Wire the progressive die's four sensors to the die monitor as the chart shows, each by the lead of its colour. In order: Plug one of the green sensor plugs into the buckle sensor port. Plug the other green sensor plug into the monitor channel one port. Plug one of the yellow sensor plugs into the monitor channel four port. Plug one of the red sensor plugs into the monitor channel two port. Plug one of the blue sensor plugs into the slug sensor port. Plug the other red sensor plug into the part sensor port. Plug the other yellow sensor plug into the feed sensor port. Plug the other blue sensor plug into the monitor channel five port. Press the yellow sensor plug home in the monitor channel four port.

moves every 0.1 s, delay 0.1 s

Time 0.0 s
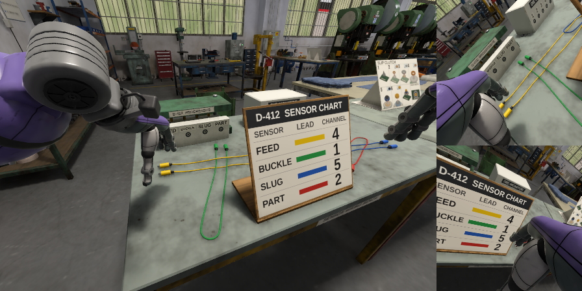C532 R571535297500600500516500599096t515488623i521606624m504606625r487607622e620522231 L468558324500600500484500401096t515512623i521394624m504394625r487393622e396539283 E509531

hold
Lm500502500
Li498500500m500519499r500511501
Li496500500m500544485r500542494
Li495500500m501556462r502564467
Lm502542456r503552448
Li498500500m502519468r503525455
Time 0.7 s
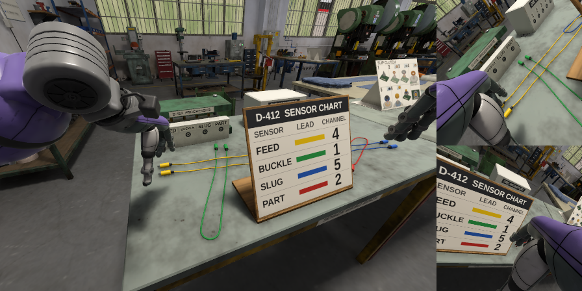C532 R571535297500600500516500599096t515488623i521606624m504606625r487607622e620522231 L468558324500600500484500401076t515512623i517395624m505447600r488449604e396539283 E509531

Lm501504487r501503475
Lm501501494r500500492
Lm500500495r500499496
Rm500498500
Ri498500500m500481499r500489501
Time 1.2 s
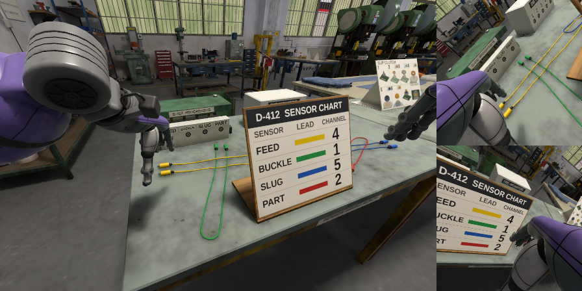C532 R571535297500600500516500599096t515488623i521606624m504606625r487607622e620522231 L468558324500600500484500401072t515512623i516395624m506457575r490460567e396539283 E509531

Ri496500500m500456485r500458494
Ri495500500m502444462r502436467
Rm502458456r503448447
Ri498500500m502481468r502477457
Rr501496478
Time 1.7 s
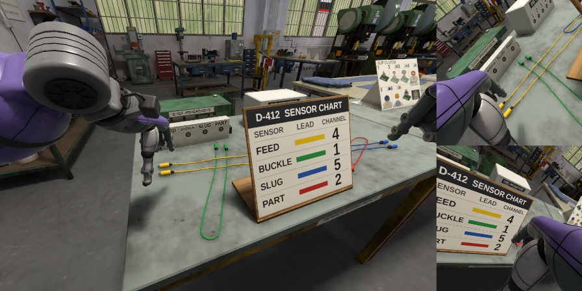C532 R571535297500600500516500599072t515488623i516604624m506545586r490540581e620522231 L468558324500600500484500401072t515512623i516394624m506457574r490460566e396539283 E509531

Rm500499494r500499493
Rm500500495r500500495
R500498500r500501496 L500498500
R500493499e499500504 L500493500e503501501
R500487499e499497506 L500487500e505499502
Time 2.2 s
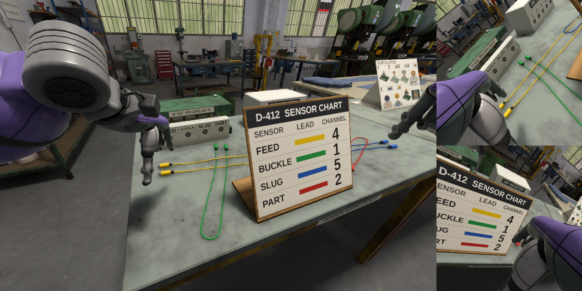C532 R571535297500600500516500599072t515488623i516605624m506543574r490540566e620522231 L468558324500600500484500401072t515512623i516394624m506457574r490460566e396539283 E509531

R500482500e498491506 L500482500e505493501
R500477500e497487506 L500477499e505488501
R500473500501500500500e496485507 L500473500501500500500e506486502
R500478500e497486505 L500478500e505487501
R500481500e498485503 L500480500e504486500
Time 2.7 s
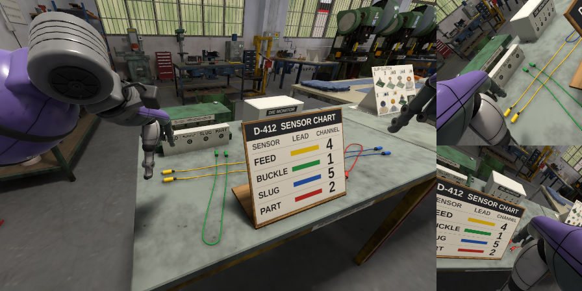C532 R571532299500600501516499599072t515488623i516605624m506543574r490540566e619527237 L468555326500600501484501401072t515512623i516394624m506457574r490460566e399544286 E509531

R500479500e497483503 L500479500e504484500
R500479500e497483503 L500479500e504484500
R500479500e498483503 L500480500e503485500
R500480500e498484502 L500481500e503485500
R500484500e498486502 L500484500e502487499
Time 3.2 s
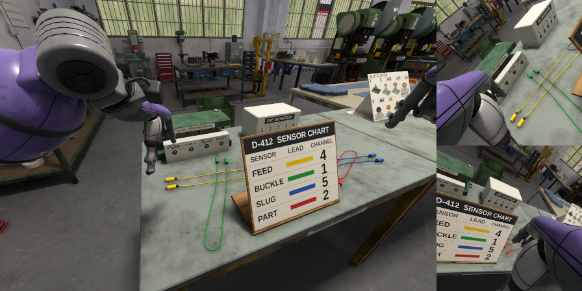C532 R572532302500600501516499599072t515488623i516605624m506543574r490540566e618528241 L469555328500600501484501401072t515512623i516394624m506457574r490460566e402547288 E509531

R500483500e498485501 L500482500e502485499
R500482500e498484501 L500481500e503484499
R500480500e498483501 L500481500e503485499
R500479500e498481501 L500479500e503483499
R500482500e498483500 L500481500e503484498
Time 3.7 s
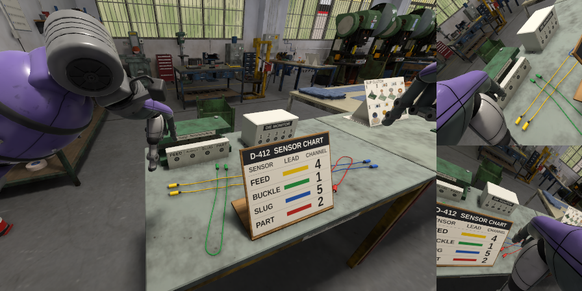C532 R572532304500600501516499599072t515488623i516605624m506543574r490540566e617530244 L469555331500600501484501401072t515512623i516394624m506457574r490460566e404549290 E509531

R500481500e498482500 L500480500e503484498
R500479500e497481500 L500480500e504484498
R500484500e498483499 L500484500e503486497
R500490501e499486497 L500490501e502489495
R500497501499500500500e499494499 L500497501499500500500e503497497
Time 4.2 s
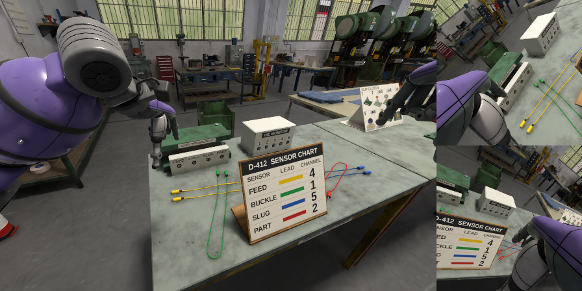C532 R572534307500600501516499599072t515488623i516605624m506543574r490540566e617532247 L470556334500600501484501401072t515512623i516394624m506457574r490460566e406552293 E509531

hold
hold
hold
L501499499
R500499500
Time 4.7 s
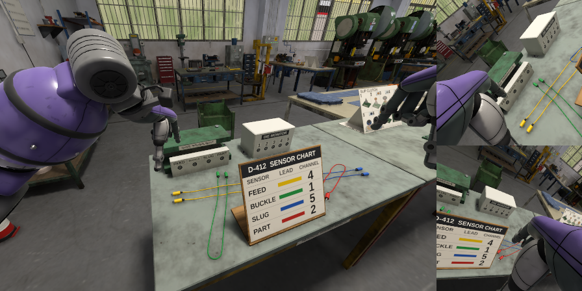C532 R573536308500600500516500599072t515488623i516605624m506543574r490540566e617533248 L470559335500600500484500401072t515512623i516394624m506457574r490460566e407553293 E509531

L500499501
L500498504502500500500
L500497508505500500500
L500495513507501500500
L500493518510501499500
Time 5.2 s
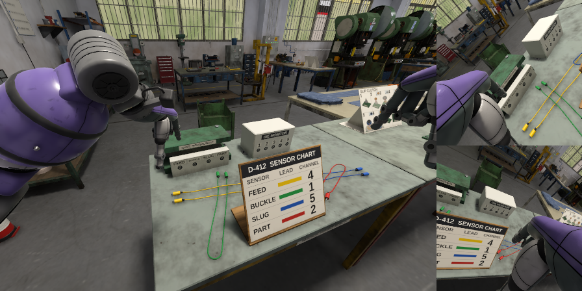C532 R573536308500600500516500599072t515488623i516605624m506543574r490540566e617533248 L470558339500600506484506402072t515512623i516394624m506457574r490460566e407553292 E509531

L499491523513501500500e495498497
L498488526516502501500e493497496
L497484530520503502500e493498495
L495480532522503503500e492498494
L493476533525504506500e492498494
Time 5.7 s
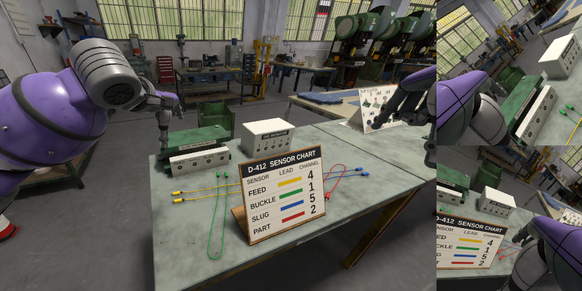C532 R573536308500600500516500599072t515488623i516605624m506543574r490540566e617533248 L469551353499594533480532408072t515512623i516394624m506457574r490460566e404553291 E509531

L492472533528505509500e492499494
L492468531530506512500e491498493
L492464528532507516500e490497492
L493462523534508521500e490498491
L495463516534508525500e490498491
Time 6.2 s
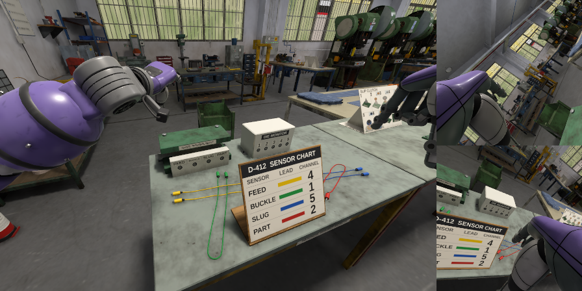C532 R573536308500600500516500599072t515488623i516605624m506543574r490540566e617533248 L464531373486557581455569444072t515512623i516394624m506457574r490460566e399551287 E509531

L500465510535508529500e489498490
L505470503535509534500e489498490
L510478496534510538500e489498489
L515489491533510543500e489498489
L519502488530510545500e489496489
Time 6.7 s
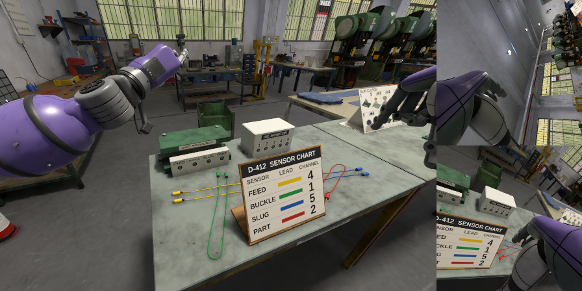C532 R573536308500600500516500599072t515488623i516605624m506543574r490540566e617533248 L468514374489486598409541495072t515512623i516394624m506457574r490460566e393549282 E509531

L524516486526512545500e493497492
L535523483520518541500e498495498
L546528480511523536500e504490506
L549534479502524533500e508484512
L540540481497521533500e511482514
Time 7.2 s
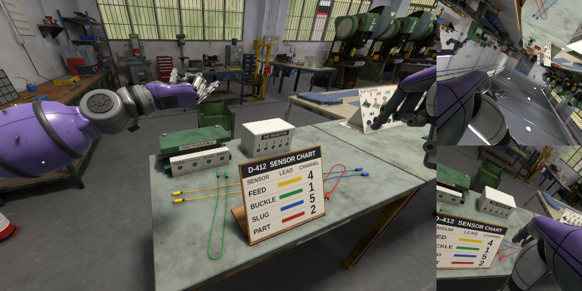C532 R573536308500600500516500599072t515488623i516605624m506543574r490540566e617533248 L490526363542466584411468532072t515512623i515394624m506457574r490460566e393545282 E509531

L527547483495518536500e511481513
L510548489494513537500e511479511
L496549494492508539500e512479511
L483543500493502539500
L472538504494498538500
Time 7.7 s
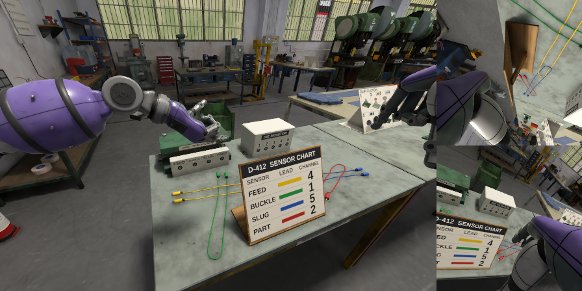C532 R573536308500600500516500599072t515488623i516605624m506543574r490540566e617533248 L496551358567509574453429552072t515512623i515394624m506457574r490460566e398537287 E509531

L462530507495494537500
L456520509496491535500
L452510510497488532500
L451503509498486530500
L452496508500486528500
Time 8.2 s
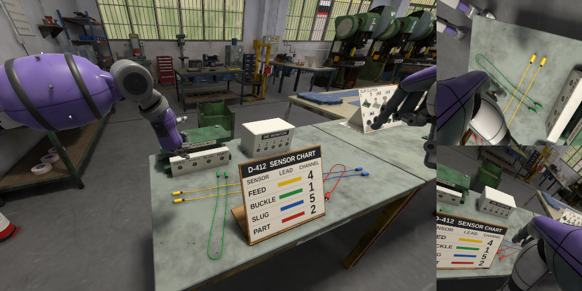C532 R573536308500600500516500599072t515488623i516605624m506543574r490540566e617533248 L472565363535550579497416554072t515512623i515394624m506457574r490460566e403526290 E509531

L456491506501486524500
L461487504501487520500e507485501
L467486503501488518500e507484500
L473487501502489514500
L478488500502491511500
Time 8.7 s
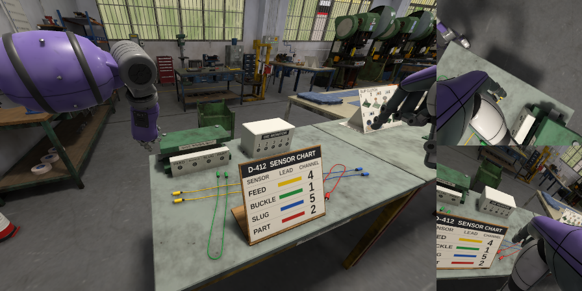C532 R573536308500600500516500599072t515488623i516605624m506543574r490540566e617533248 L448559366494554584518418554072t515512623i515394624m506457574r490460566e406518290 E509531

L485491500501494508500
L492494500501497505500
L497498500
hold
L500501500500499500500
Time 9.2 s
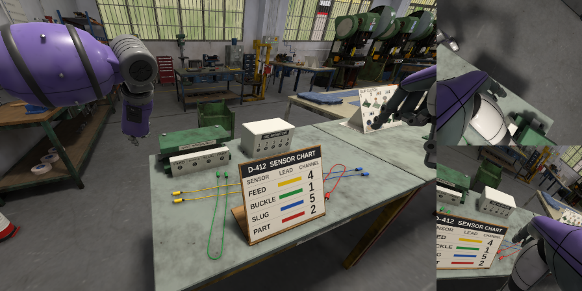C532 R573536308500600500516500599072t515488623i516605624m506543574r490540566e617533248 L442555366482551584522419554072t515512623i515394624m506457574r490460566e407516290 E509531

hold
Rt500502500i500499500
R501500501499503501500t500507502i500493502
R502501502498508502500t500512501i500489501e499492500
R502502503497512503500t500514500i499485498e499488499
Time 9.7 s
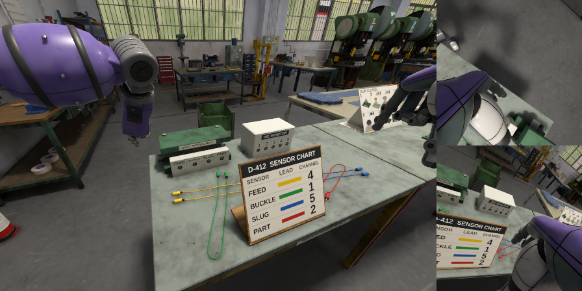C532 R573536309499600499519501598066t515492624i516601625m506543574r490540566e616533248 L442555366482551584522419554072t515512623i515394624m506457574r490460566e407516290 E509531

R503501503496515503500t500511497i499488495e499487500
R503502504496517504500t500509492i500489487e498486502
R503502504496518505500t500511485i501488485e498486500 Le500500500
R503502504496517505500t500510485i501489488e497485499
R504502503497518505500t501511489i501490494e498486498
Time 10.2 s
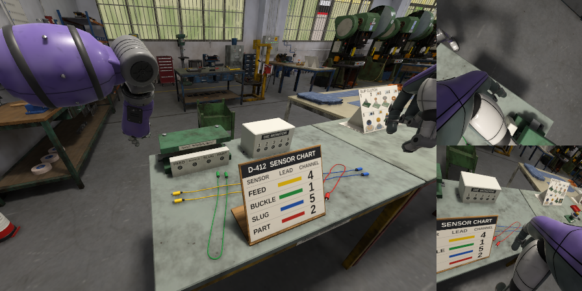C532 R574537310490599493547511588034t516512614i516578611m506543574r490540566e615526248 L442555366482551584522419554072t515512623i515394624m506457574r490460566e407516290 E509531

R504502503497518506500t501512495i501492498e498486497
R504501503498517506500t500505498i500497498r500500499e498485496
R504503503498517506500t500499500i500499500r500499500e498487496
R503502503498517506500t501500500i500499501r500499500e497485496
R503502503499518506500i500498501r500500501
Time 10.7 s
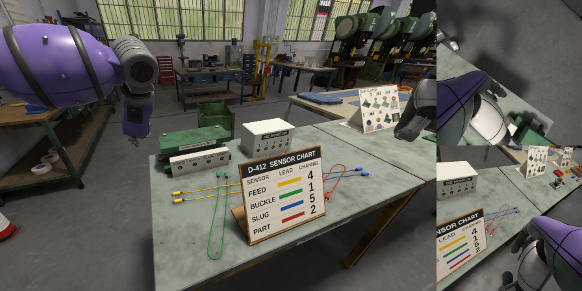C532 R576538312475597494573523564022t516521606i517570607m506543574r490540566e614516246 L442555365482551584522419554072t515512623i515394624m506457574r490460566e407516290 E509531

R504501503499518505500t500503500 L500499500
R504503503499517506500t500505499i501495498r500501499e498494500
R503503503500517506500t500512496i502488495m500500497r500500497e499493497
R504502502500518506500t500501500i500500501m500500501r500500499
R504503502500517506500t500498501i499504502m500500501r500500501
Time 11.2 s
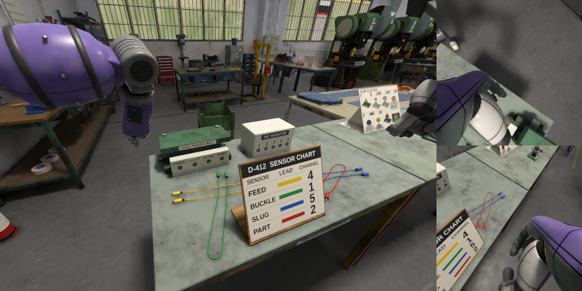C532 R577539314464593503587532537007t517530604i518562605m506543572r490540564e613514246 L442555366482551584522419554072t515512623i515394624m506457574r490460566e407516290 E509531

R504502503501518506500
R504503504501518506500
R504504504502518506500
R505504504502518505500
R505504504502517505500
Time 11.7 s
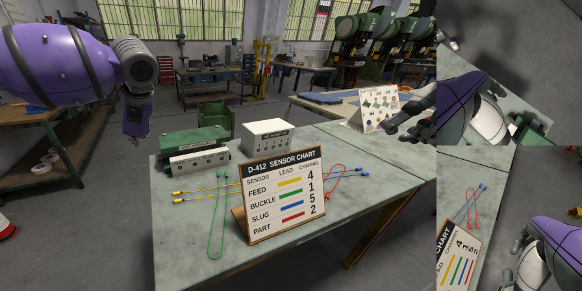C532 R579541316458589518591541510016t517525606i517568608m506543574r490540566e614515246 L442555366482551584522419554072t515512623i515394624m506457574r490460566e407516290 E509531

R505504505502517505500
R505505506503518505500e501500498
R505505506503518505500
R506505506503517505500
R506505507504517505500
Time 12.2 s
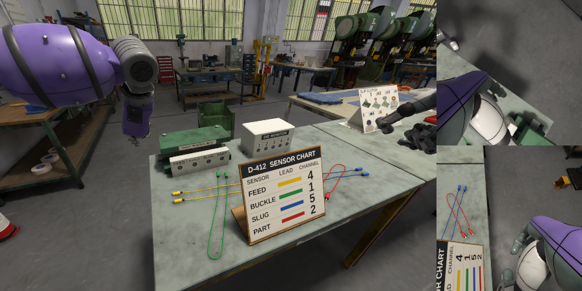C532 R582543320458583536585550483016t517525606i517568608m506543574r490540566e614516246 L442555366482551584522419554072t515512623i515394624m506457574r490460566e407516290 E509531

R506505507504518504500
R505505506504518504500
R505506506504518504500
R505506506504518503500
R505505506505517503500
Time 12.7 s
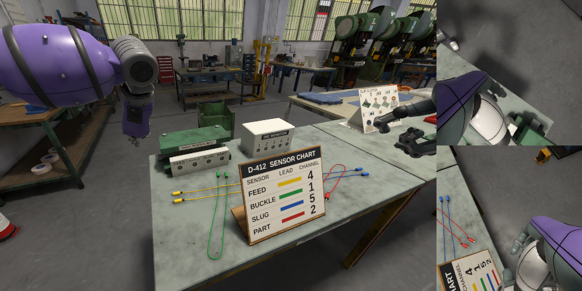C532 R585546324467577555571558460016t517525606i517568608m506543574r490540566e615518246 L442555366482551584522419554072t515512623i515394624m506457574r490460566e407516290 E509531

R505505507505517503500
R505505507505518503500
R504505507505518502500e499500502
R504505507505518502500e498497502
R504505507505518502500
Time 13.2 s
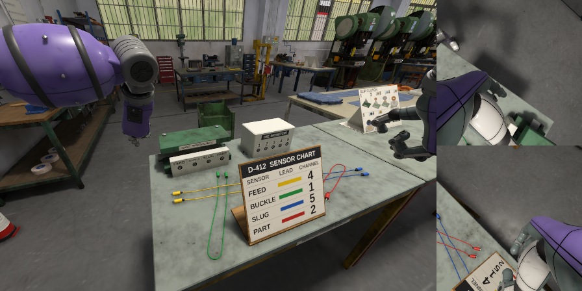C532 R589548329485570570552566446016t517525606i517568608m506543574r490540566e614519247 L442555366482551584522419554072t515512623i515394624m506457574r490460566e407516290 E509531

R504506507506518502500
R504506507506517501500
R504506508505517501500
R504506509505518501500
R505506509505518500500
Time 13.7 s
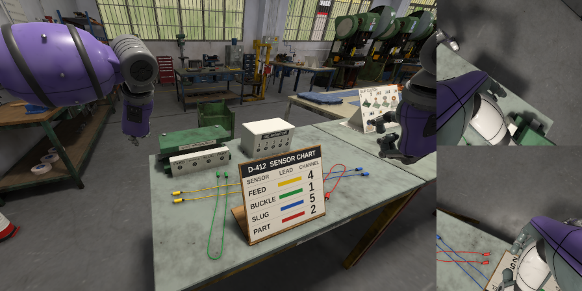C532 R592551334511561578528574438016t517525606i517568608m506543574r490540566e613519251 L442555365482551584522419554072t515512623i515394624m506457574r490460566e407515290 E509531

R505506510506518500500
R505507510506518500500
R505507510505518500500
R505506510505516499500
R505505509504514499500
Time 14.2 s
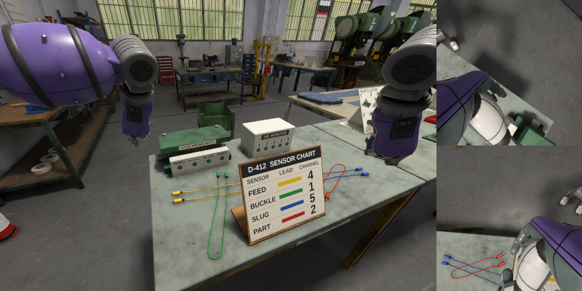C532 R596554339535554577509579440016t517525606i517568608m506543574r490540566e610520256 L442555365482551584522419554072t515512623i515394624m506457574r490460566e407515290 E509531

R503504505502509499500
hold
R500500500501500500500
hold
E500501
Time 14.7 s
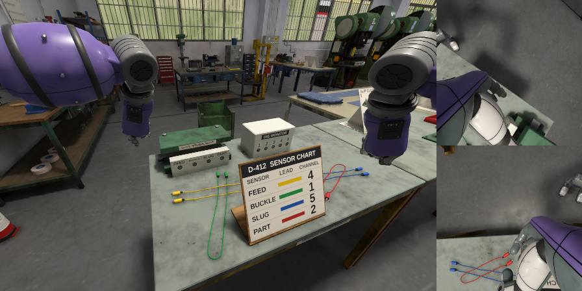C532 R597555340544551574503581442016t517525606i517568608m506543574r490540566e608521259 L442555365482551584522419554072t515512623i515394624m506457574r490460566e407515290 E509531

E495515
E486542
E476573
E470592
E471591
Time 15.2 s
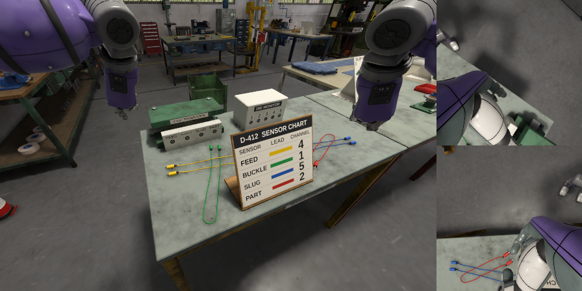C543 R590551347539551577507581442016t517525606i517568608m506543574r490540566e606516267 L433551363476551583518419555072t515512623i515394624m506457574r490460566e403511285 E505542

E479568
hold
hold
hold
hold
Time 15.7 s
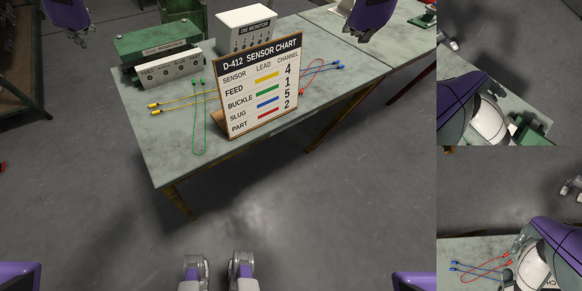C560 R579545358532551580512581443016t517525606i517568608m506543574r490540566e602510279 L421545359469551580513419557072t515512623i515394624m506457574r490460566e398505279 E500559

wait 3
B501499503
B503495509
R500500500 B507490518
B511485528
B514481536
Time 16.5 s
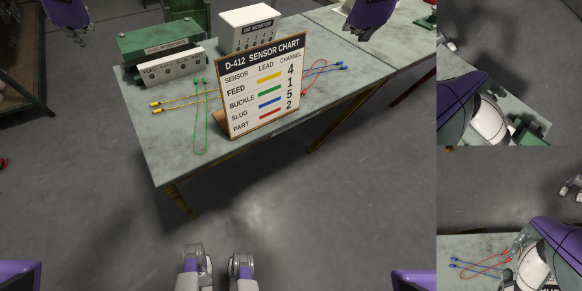C560 R579544358532551580513582443016t517525606i517568608m506543574r490540566e602510279 L421545359469551580513419557072t515512623i515394624m506457574r490460566e399505280 E500559

B517478544
B519475551
B522471558
B524469562
B526466567
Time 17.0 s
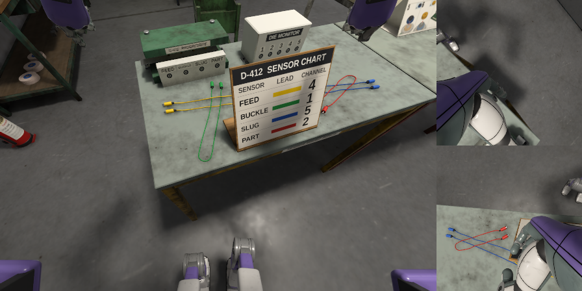C560 R579545358532551580512581443016t517525606i517568608m506543574r490540566e602510279 L421545359469551580513419557072t515512623i515394624m506457574r490460566e398505279 E500559

B527465569
B527465569
B528465572
B528466570
B527466569
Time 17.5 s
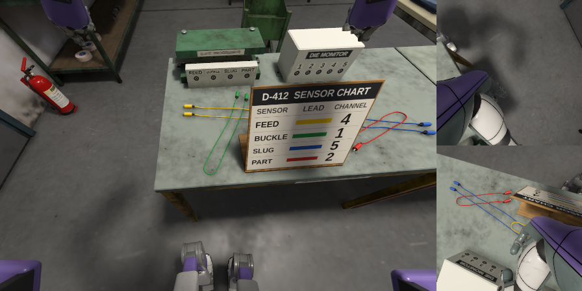C560 R579545358532551580512581443016t517525606i517568608m506543574r490540566e601510279 L421545359469551580513419557072t515512623i515394624m506457574r490460566e398505279 E500559

B525467565
B523470560
B521473554
B518476547
B515479540
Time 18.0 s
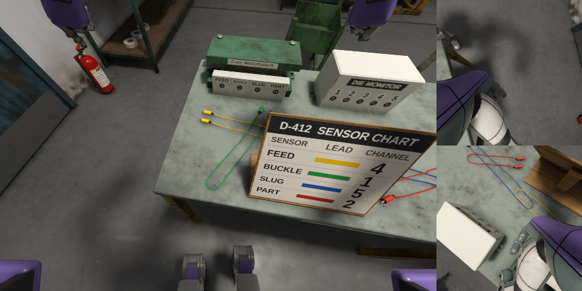C560 R579545358532551580512581443016t517525606i517568608m506543574r490540566e601510279 L421545359469551580513419557072t515512623i515394624m506457574r490460566e398505279 E500559

B512483533
B509488524
B506492516
hold
hold
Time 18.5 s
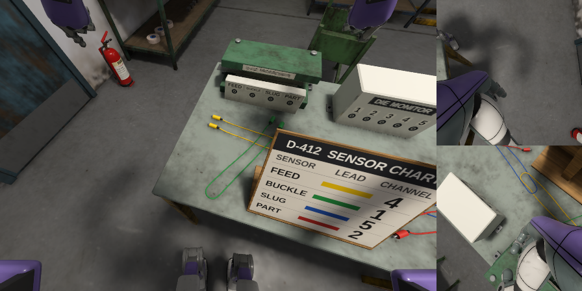C560 R579545358532551580512581443016t517525606i517568608m506543574r490540566e602510279 L421545359469551580513419557072t515512623i515394624m506457574r490460566e398505279 E500559

hold
hold
hold
hold
hold
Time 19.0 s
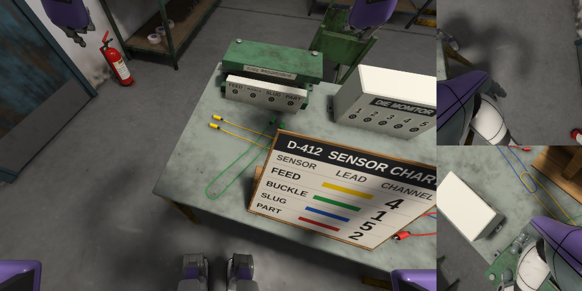C560 R579545358532551580512581443016t517525606i517568608m506543574r490540566e602510279 L421545359469551580513419557072t515512623i515394624m506457574r490460566e398505279 E500559

hold
R495508497498498500500t499494500i499506500
R489518494495496499500t498489502i498511501
R484525491492493498500t497485510i498516510
R481529489489491497500t499487512i499512511
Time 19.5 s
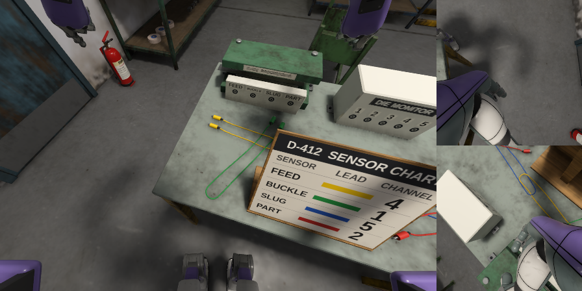C560 R575550356529554579516578440027t516518607i516576609m506543574r490540566e601511280 L421545359469551580513419557072t515512623i515394624m506457574r490460566e398505279 E500559

R480531488488490496500t499492509
R479532488487489496500t498497504i500502503
R479532488487488496500
R480532489487489495500t501500500
R479533488487489494500
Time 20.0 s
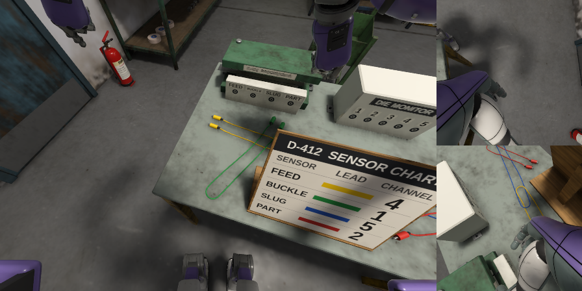C560 R564567349518570569535561429042t513508619i515586620m506543574r490540566e597516285 L421545359469551580513419557072t515512623i515394624m506457574r490460566e398505279 E500559

R479531489487489494500e481507515
R479532489488489494500
R479531489489489494500
R479532488488489493500
R479532489488489492500
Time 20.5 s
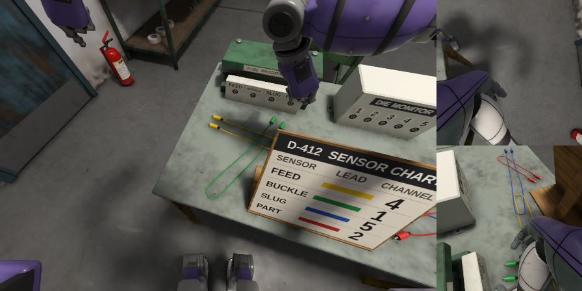C560 R552585343515582555556539427043t515508618i515586620m506543574r490540566e587521293 L421545359469551580513419557072t515512623i515394624m506457574r490460566e398505279 E500559

R481530491489489492500e471505514
R484529492490489491500e469503513
R489526496491489491500
R494527499491490492500
R500526503492491493500
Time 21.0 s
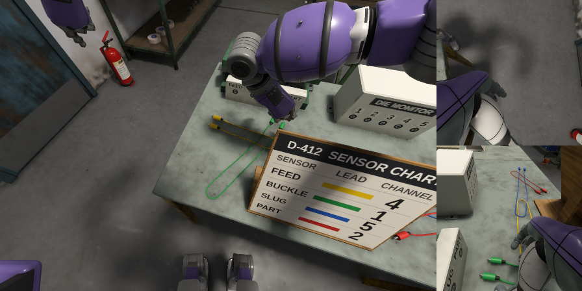C560 R544602338519589541575514435043t515508618i515586620m506543574r490540566e572527300 L421545359469551580513419557072t515512623i515394624m506457574r490460566e398505279 E500559

R503524507494493493500
R504521508496495495500
R504517506497496496500
R503510504
hold
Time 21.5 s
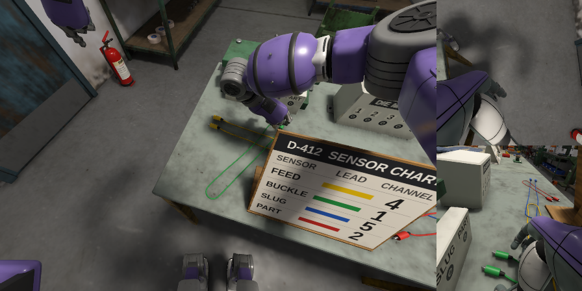C560 R546613341524591534582500443043t515508618i515586620m506543574r490540566e564535302 L421545359469551580513419557072t515512623i515394624m506457574r490460566e398505279 E500559

hold
hold
R496503506500498500500
R492507511500497500500
R492511513500497500500
R495513512500497500500
